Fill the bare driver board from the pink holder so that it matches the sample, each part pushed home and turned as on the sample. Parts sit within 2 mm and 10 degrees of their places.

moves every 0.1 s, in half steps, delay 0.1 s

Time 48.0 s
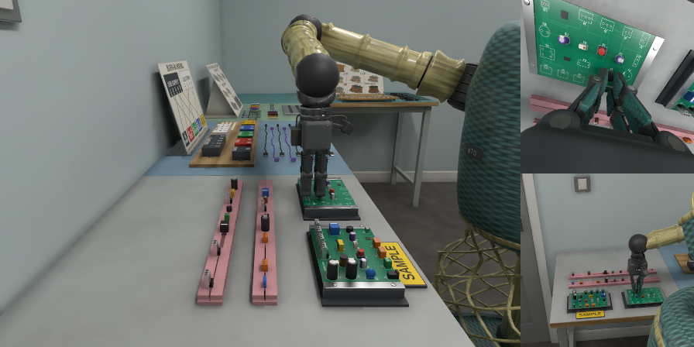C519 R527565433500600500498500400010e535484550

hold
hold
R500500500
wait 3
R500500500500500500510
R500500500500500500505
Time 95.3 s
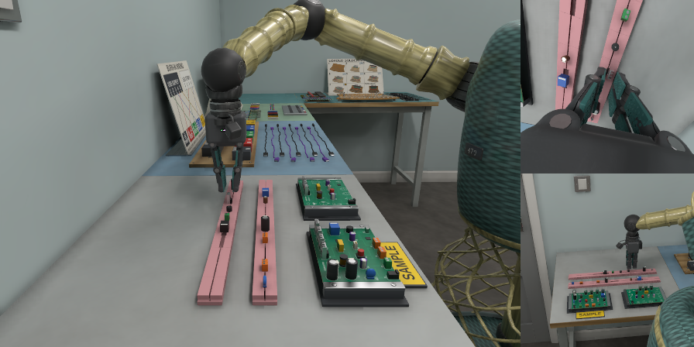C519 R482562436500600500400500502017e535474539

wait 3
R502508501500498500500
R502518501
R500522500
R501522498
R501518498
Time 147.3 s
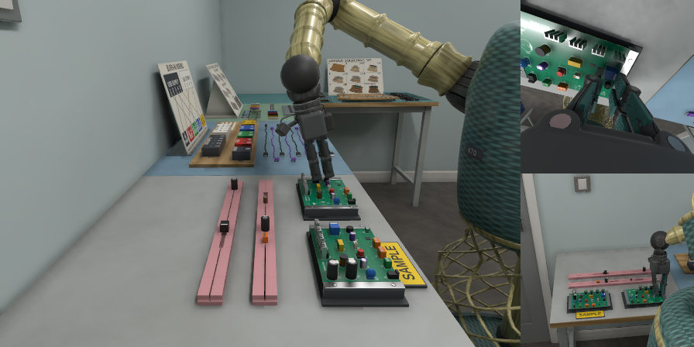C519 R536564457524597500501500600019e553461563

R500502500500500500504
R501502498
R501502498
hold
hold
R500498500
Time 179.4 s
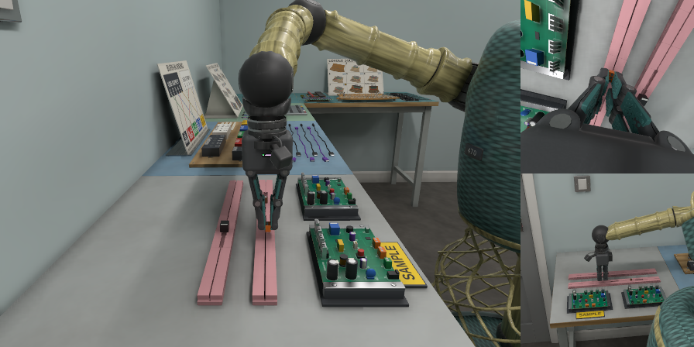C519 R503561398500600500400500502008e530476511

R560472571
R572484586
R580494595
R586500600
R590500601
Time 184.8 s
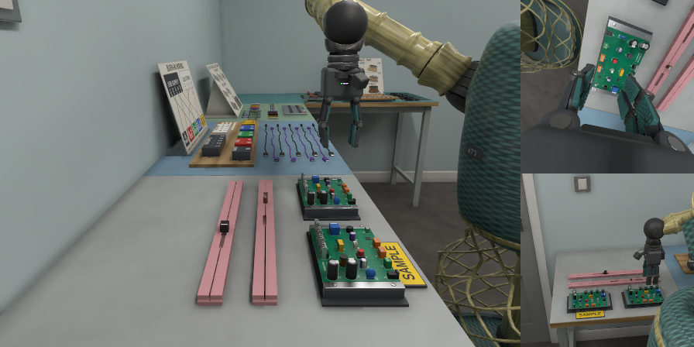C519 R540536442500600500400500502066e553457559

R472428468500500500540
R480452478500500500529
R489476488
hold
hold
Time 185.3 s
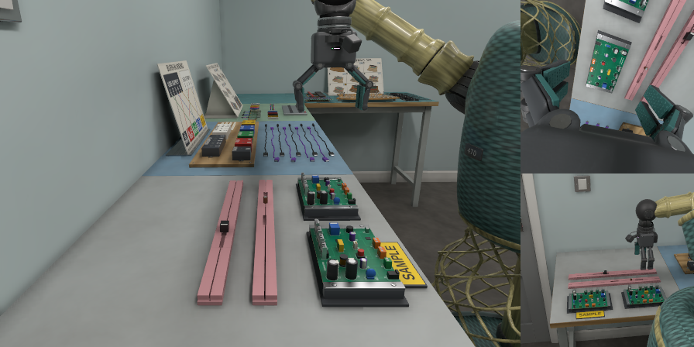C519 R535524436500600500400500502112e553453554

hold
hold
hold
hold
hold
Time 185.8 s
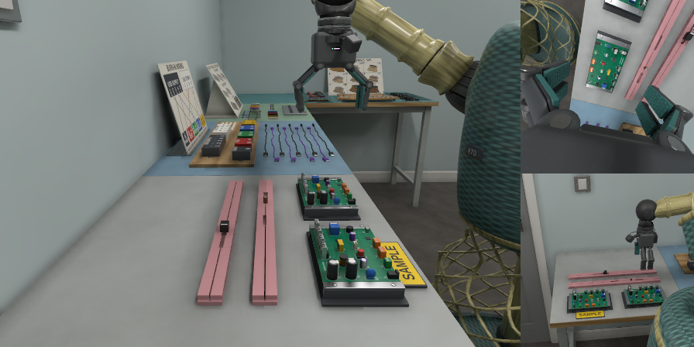C519 R535524437500600500400500502112e553453555

hold
hold
hold
hold
hold
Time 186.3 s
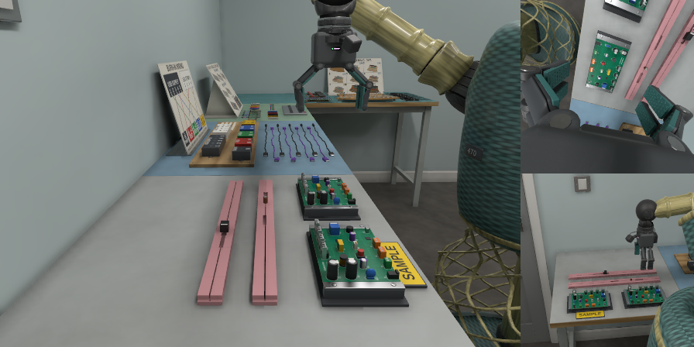C519 R535524437500600500400500502112e553453555

done
